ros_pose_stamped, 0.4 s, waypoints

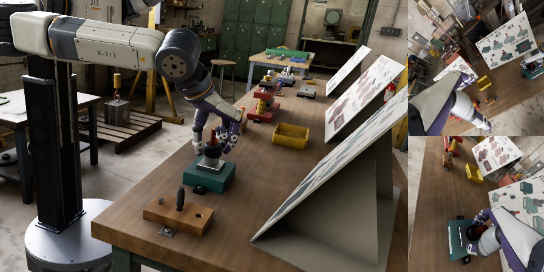R 658 -336 928, 0 -1 -100, 62 79 -1, 46, tips 15 16 124, 24 77 125, 6 77 125, -10 40 66, -21 39 59. L 517 -59 1269, 0 0 -100, -100 0 0, 96, tips 15 12 123, 21 -106 124, 4 -106 125, -13 -107 122, -28 -104 102. Camera 832 -931 1192, -29 89 -36, 93 35 10
right_pose: {position: {x: 0.6579, y: -0.3356, z: 0.9278}, orientation: {x: 0.326, y: 0.945, z: -0.004, w: 0.000}}
right_gripper: {position: 0.0458}
right_thumb: {thumb_x: 0.0151, thumb_y: 0.0163, thumb_z: 0.1244}
right_index: {index_x: 0.0238, index_y: 0.0771, index_z: 0.1253}
right_middle: {middle_x: 0.0061, middle_y: 0.0771, middle_z: 0.1252}
right_ring: {ring_x: -0.0098, ring_y: 0.0398, ring_z: 0.0662}
right_little: {little_x: -0.0209, little_y: 0.0390, little_z: 0.0593}
left_pose: {position: {x: 0.5170, y: -0.0594, z: 1.2688}, orientation: {x: -0.707, y: 0.707, z: 0.000, w: 0.000}}
left_gripper: {position: 0.0960}
left_thumb: {thumb_x: 0.0151, thumb_y: 0.0120, thumb_z: 0.1231}
left_index: {index_x: 0.0211, index_y: -0.1057, index_z: 0.1242}
left_middle: {middle_x: 0.0040, middle_y: -0.1062, middle_z: 0.1253}
left_ring: {ring_x: -0.0125, ring_y: -0.1069, ring_z: 0.1216}
left_little: {little_x: -0.0281, little_y: -0.1044, little_z: 0.1022}

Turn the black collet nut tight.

right_pose: {position: {x: 0.6581, y: -0.3347, z: 0.9275}, orientation: {x: 0.025, y: 1.000, z: 0.001, w: 0.001}}
right_gripper: {position: 0.0360}
right_thumb: {thumb_x: 0.0151, thumb_y: 0.0214, thumb_z: 0.1244}
right_index: {index_x: 0.0238, index_y: 0.0721, index_z: 0.1253}
right_middle: {middle_x: 0.0061, middle_y: 0.0721, middle_z: 0.1252}
right_little: {little_x: -0.0215, little_y: 0.0390, little_z: 0.0589}
left_pose: {position: {x: 0.5174, y: -0.0588, z: 1.2685}, orientation: {x: -0.707, y: 0.707, z: 0.000, w: 0.000}}
